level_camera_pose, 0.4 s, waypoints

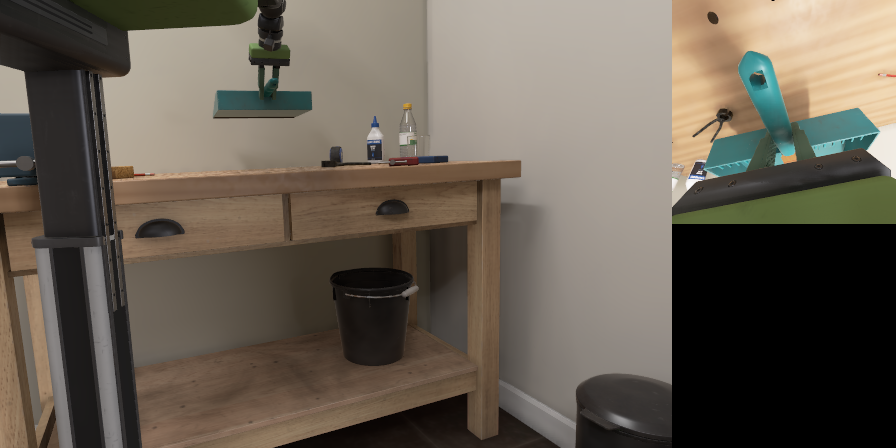R -198 -196 1442, -17 86 49, -95 -1 -32, 26. Camera 1031, -1 14 99, 100 4 0
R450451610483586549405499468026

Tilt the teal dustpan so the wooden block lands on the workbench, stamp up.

R452452607485588545405499470000
